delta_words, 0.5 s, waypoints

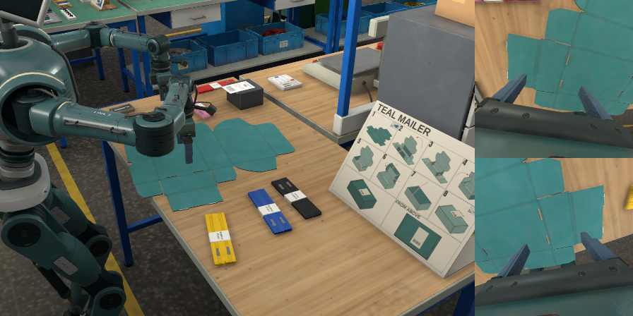R -169 732 1221, -3 100 4, 31 5 -95, 101. L -266 726 1537, 3 100 -6, 31 -7 -95, 103. Base. Camera 849, -1 53 85, 100 1 0

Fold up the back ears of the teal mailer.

R left 38 down 75 away 37 tipaway 1 close 28 L left 14 down 89 near 58 tipnear 1 close 30 B500500500
